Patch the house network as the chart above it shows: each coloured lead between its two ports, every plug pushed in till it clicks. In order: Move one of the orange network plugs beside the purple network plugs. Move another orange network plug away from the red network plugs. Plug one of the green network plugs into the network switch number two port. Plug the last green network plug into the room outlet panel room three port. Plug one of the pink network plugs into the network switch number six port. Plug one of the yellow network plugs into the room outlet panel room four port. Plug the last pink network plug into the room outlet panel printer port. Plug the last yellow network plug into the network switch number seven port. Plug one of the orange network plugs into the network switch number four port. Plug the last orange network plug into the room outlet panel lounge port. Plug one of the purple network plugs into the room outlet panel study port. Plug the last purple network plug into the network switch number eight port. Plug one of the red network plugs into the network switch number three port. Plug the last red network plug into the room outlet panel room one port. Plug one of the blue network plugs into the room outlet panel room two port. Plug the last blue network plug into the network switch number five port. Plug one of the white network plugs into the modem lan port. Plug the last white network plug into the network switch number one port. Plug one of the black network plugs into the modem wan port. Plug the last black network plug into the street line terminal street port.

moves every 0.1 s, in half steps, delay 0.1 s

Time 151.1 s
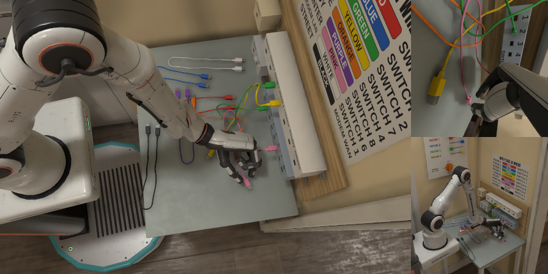C571 R525719294532563429590503544008t521546677i522587678m509562606r486557594l470555584e449576313

R499502498
hold
Rm500499499
R499498498
R502498492500502500500
R506500485500504500500
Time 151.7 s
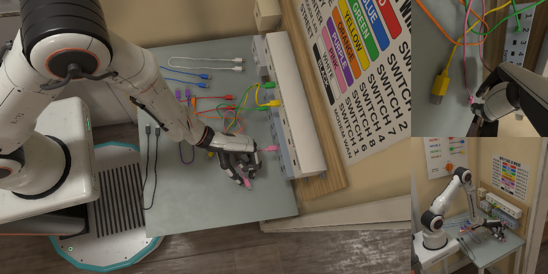C571 R525720294532563430590503544007t521546677i523587678m509562605r486557594l470555584e449576313

R505506488500504500500
R502512495m500500501
R499514498
R497512499
R497508499i499500500
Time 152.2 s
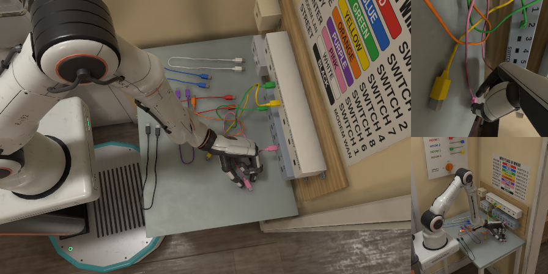C571 R526723292531563429591503542007t521546677i523587678m509562606r486557594l470555584e451578313

R499506498
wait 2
R497500499
Ri500501501
Rt500504500i500499501
Rt500506500i501496500
Rt500506500i501494500
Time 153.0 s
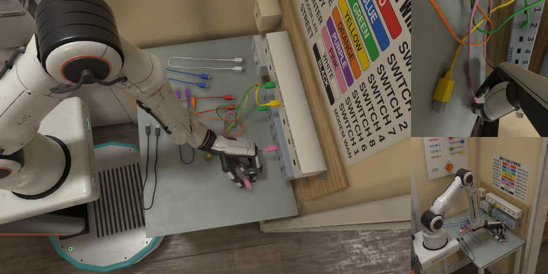C571 R526724292531563429591502542005t522548677i522586679m509562606r486557594l470555584e452579313

Rt500506500i501493500
Rt500503499i500496499
Rt500508497i501491497m500500498r500501498l500500499
Rt501513496i502487496m500499495r500500496l501500496
Rr500500496
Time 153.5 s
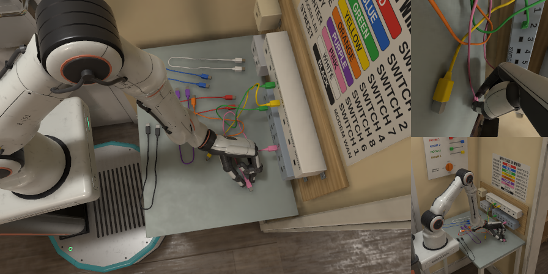C571 R526724292531563429591502542000t521552677i522584679m509562605r486557593l470555584e452579313

R496502497m500500495r500500496l501501496
Rm500500495r500500496l501501496
R496504497r500500496
Rm500500496r499501496l500501497
Rm500500496r499501496l500501497
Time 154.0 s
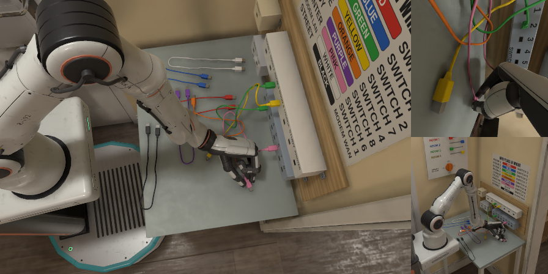C571 R526724292532563429591502542000t521552677i522583679m509561597r487557586l471556578e452579313

hold
Rm500500496r500501496l500501497
hold
Rt501508498i502492497m500500501r500500501l500500501
R496500497t500500499i500499498m500501506r500499506l501498505
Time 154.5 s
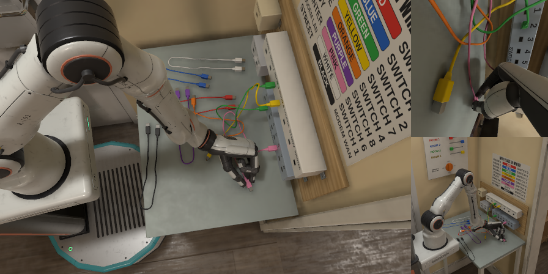C571 R526724292532563429591502542000t521552677i522583679m509562592r486558581l469558573e452579313

R496496497t500494500i500504499m500497508r500499511l501498511
R498494496t500493499m500500511
R499492498t500494500i499504500m499500509r500500506
Rt500498500i499502500m499502507
hold
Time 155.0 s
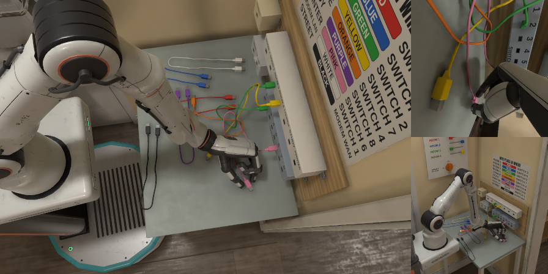C571 R526723292531563429591503542009t521545676i522588678m509561606r486557593l470556584e451579313

Rm500501502
hold
Rm500501500
R501498497
R504498495500502500500m500500499
R504496495m500500498
R501492497
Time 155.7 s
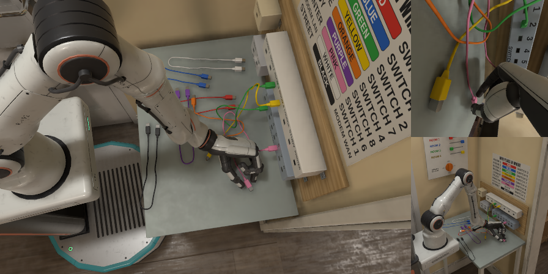C571 R527723292531563428591503542009t521545677i522588678m509563608r486557593l470556585e451579313

R497496499
R497504499m500499499
R499508498m500499499
R499508498
Rm500499499
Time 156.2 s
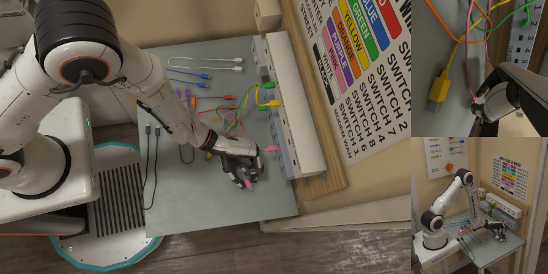C571 R527724291531563428591503541009t521545677i522587678m509562606r486557594l470556585e452579313

hold
hold
Rt500505500i500496500
hold
Rt500505500i500496500
Rt500505500i501494500m500500501
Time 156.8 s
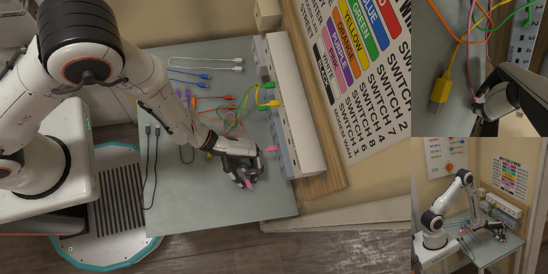C571 R527724291531563428591502541004t521549677i522586678m509561605r486557594l470556585e452580313

Rt500505500
R496502497t500502499i500496499
Rt501508498i502491498m500500498r500501498l500500498
Rt501512496i502487496m500499495r500500496l500500496
Rr500500496l501500496
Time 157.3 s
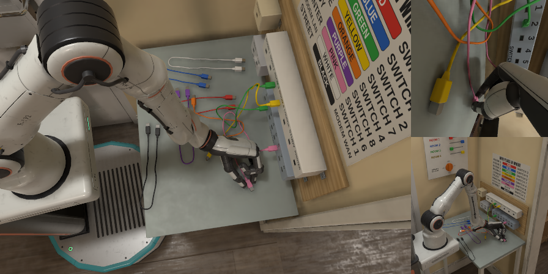C571 R527724292531563429591502541000t521551677i522584679m509562605r486557593l470556584e452580313

R496504497t501511497m500500495r500500496l501501496
Rm500500495r500500496l501501496
Rr500500496
Rm500500496r499501496l500501497
Rm500500496r499501496l500501497
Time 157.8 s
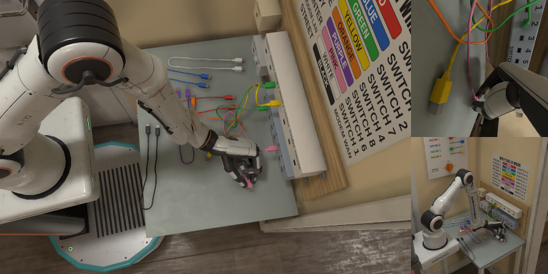C571 R527724292531563428591502541000t521552677i522583679m509561597r486557586l470557578e452580313

hold
R496502497t502513496i503485495m500500496r500501497l500501497
R496496497t502514496m500501496l500501497
R496482497i503484495r500502498
R495462498t501513497i501487496m500502498r500502498
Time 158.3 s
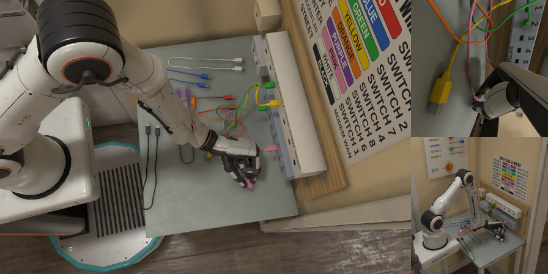C571 R527724292531563428591502541000t521552677i523583679m509562592r486558581l469559573e452579313

R487444500502492499500t501511497i501488496m500502498
R473434501504478498500t502513497i502487496r499502499
R464432501504464498500t502514495i503485495
R463438504503456496500t502515495i503484495
R472444511503454496500i502484495
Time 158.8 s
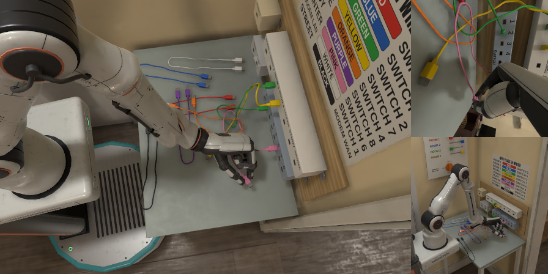C571 R522709292542563435583501555000t521552677i523583679m509564589r486561580l469559572e441566306

R491438525504452498500
R508428536502452499500
R519424540501456497500
R524426535504460498500
R522432520504462500500
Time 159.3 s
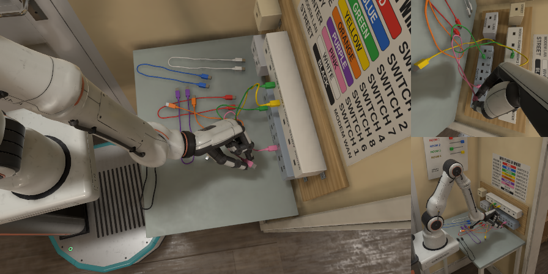C571 R523691301568561459552499585000t521552677i522583679m509564589r485561580l469559572e424554295

R516442505503464501500
R513448491502466499500
R507454476504468500500
R503458464503466501500
R506458449503462501500
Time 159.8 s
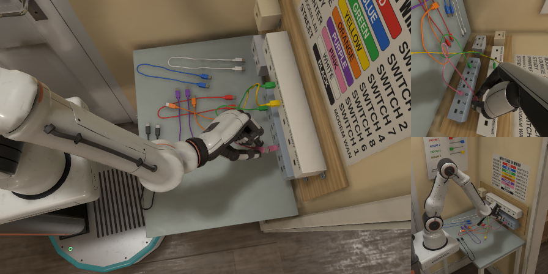C571 R527676303578560484522497598000t521552677i522583679m509564589r485561580l469559572e414550288

R513458436501458502500
R525470441500464504500
R543486463500476504500
R546498484501488502500
R533502498
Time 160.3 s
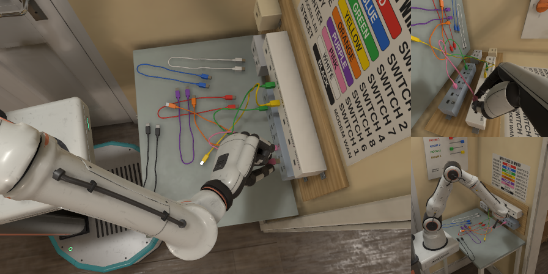C571 R533667291578561510489497599000t521552677i522583679m509564589r485561580l469559572e420553279

R515500503
Rt500513496i502485495
Rt500509498i501489497
Rt500507498i501491497m500499501l500500501
Rm500499502r500499501
